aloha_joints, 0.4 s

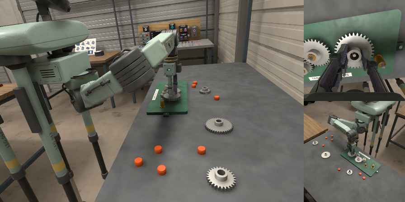R joints 40 112 -73 118 -60 94 -88, 569 166 64, -4 1 -100, -16 -99 0, 28. Torso joints 567. Base. Camera 639 -640 387, -19 89 -41, 98 16 -11
[0.700, 1.959, -1.271, 2.063, -1.051, 1.632, -1.544, 0.24, 0.567, 0.000, 0.000, 0.000]

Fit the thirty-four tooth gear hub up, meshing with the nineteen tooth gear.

[0.695, 1.925, -1.258, 2.088, -1.095, 1.647, -1.516, 0.15, 0.566, 0.000, 0.000, 0.000]
